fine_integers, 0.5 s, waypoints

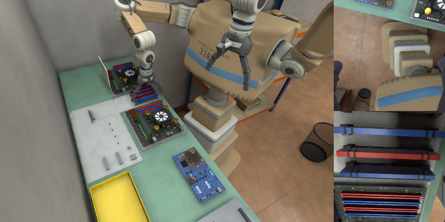R 318 -234 39, 0 0 -100, -97 26 0, 126, tips 0 -82 141, 0 82 142. L 279 153 352, 0 0 -100, 0 -100 0, 126, tips 0 75 146, 0 -74 147. Base. Camera 796 401 719, -50 -50 -71, -73 68 3
31754,-23416,3870,19119,-24914,9,12610,0,-8226,14136,0,8182,14187,27911,15303,35216,-31398,13,19,12610,0,7456,14602,0,-7403,14656,0,0,0

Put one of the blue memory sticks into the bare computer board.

31783,-23391,3399,19131,-24929,27,12610,0,-7959,14321,0,6701,14702,27906,15306,35217,-31392,13,19,12610,0,7456,14602,0,-7403,14656,-15,7,-6
